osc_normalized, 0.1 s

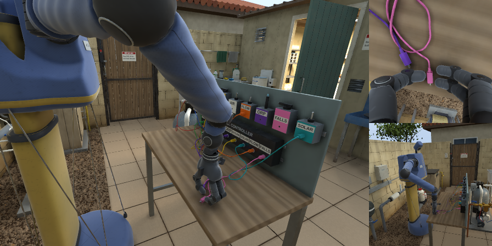R 575 -523 17, -1 3 -100, 28 -96 -3, 20, tips 0 -22 158, 15 21 160, -15 21 160. Base. Camera 278 -1074 550, 31 89 -33, 94 -33 2

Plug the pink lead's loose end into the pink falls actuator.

[0.000, 0.005, -0.022, -0.006, -0.007, 0.034, 0.81, 0.000, 0.000, 0.000, 0.000, -0.009, 0.000, 0.000, -0.009, 0.000, 0.000, 0.000, 0.000]
